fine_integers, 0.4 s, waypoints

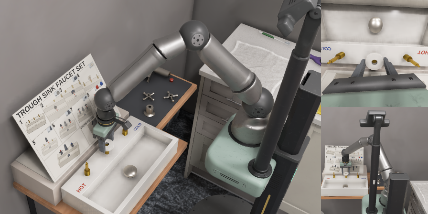R 457 377 140, 0 0 -100, -13 99 0, 53. Camera -207 1254 1382, 33 -64 -69, -85 -52 7
45685,37726,14006,2073,-31318,31,5271

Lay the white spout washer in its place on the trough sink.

45679,37729,13376,2073,-31319,36,4272
